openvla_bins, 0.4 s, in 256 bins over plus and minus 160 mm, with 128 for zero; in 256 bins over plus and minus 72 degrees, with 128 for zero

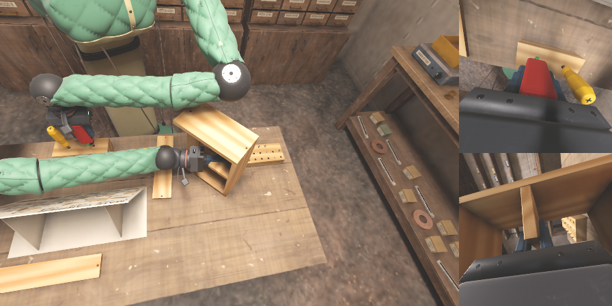R -21 30 812, 99 6 11, -13 51 85, 15. L -521 -69 797, -12 50 86, -97 10 -20, 42. Base. Camera 868, 13 -51 -85

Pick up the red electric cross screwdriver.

128 128 128 128 128 128 0 132 116 107 128 128 128 74 128 128 128
